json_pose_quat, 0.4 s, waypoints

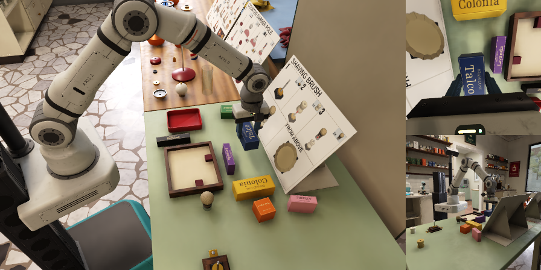R 597 -242 870, 0 -2 -100, -93 38 0, 49. Base. Camera 79 -739 1565, 39 59 -71, 83 -56 -1
{"arm": {"position": [0.597, -0.242, 0.870], "rotation": [0.008, 0.558, -0.829, 0.008], "gripper": 0.049}, "base": [0.000, 0.000, 0.000]}

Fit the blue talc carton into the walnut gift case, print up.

{"arm": {"position": [0.488, -0.247, 0.889], "rotation": [0.018, 0.551, -0.834, 0.015], "gripper": 0.039}}
